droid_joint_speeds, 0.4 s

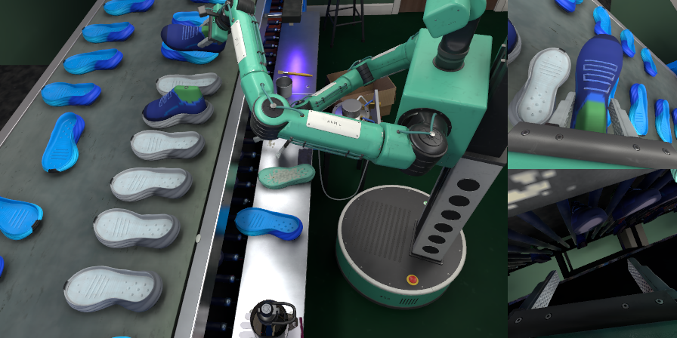R joints 40 23 -67 100 -9 -42 -109, 667 35 807, 83 47 -31, -42 88 20, 110. L joints 104 15 -79 71 56 -74 -93, 821 29 1220, 80 -8 -60, 26 -85 46, 53. Torso joints 572. Base. Camera 151 981 1920, 32 -53 -78, -92 -38 -11

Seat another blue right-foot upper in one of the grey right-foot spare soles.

[0.04, -0.44, -0.13, -0.36, -0.30, -0.58, -0.09, 0.00, 0.01, -0.12, 0.08, -0.35, 0.16, -0.08, -0.02, 0.60, 0.000, 0.000, 0.000, 0.000]
